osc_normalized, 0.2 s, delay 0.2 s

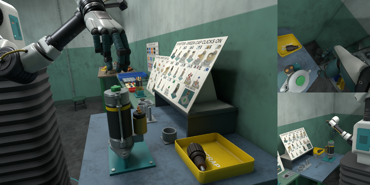R 489 -533 320, 0 0 -100, 38 -93 0, 50, tips 15 14 124, 24 79 125, 7 80 125, -10 40 66, -21 40 59. Base. Camera 461 -973 361, 18 95 -25, 98 -20 -7

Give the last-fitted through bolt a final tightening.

[-0.001, -0.044, 0.054, -0.012, 0.000, 0.096, -0.05, 0.000, 0.000, 0.000, 0.000, 0.000, 0.000, 0.000, 0.000, 0.000, 0.000, 0.000, 0.000, 0.000, 0.000, 0.000, 0.000, 0.000, 0.000]
